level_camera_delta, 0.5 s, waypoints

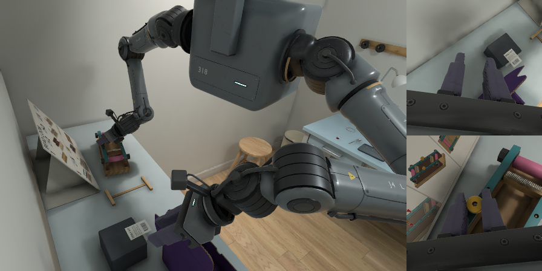R -400 670 981, -70 66 29, 38 0 93, 24. L -39 416 318, -69 71 13, 18 0 98, 30. Base. Camera 765, 5 52 85, 99 -10 0

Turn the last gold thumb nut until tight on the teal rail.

R500501500499500499511 L500500500 B500500500
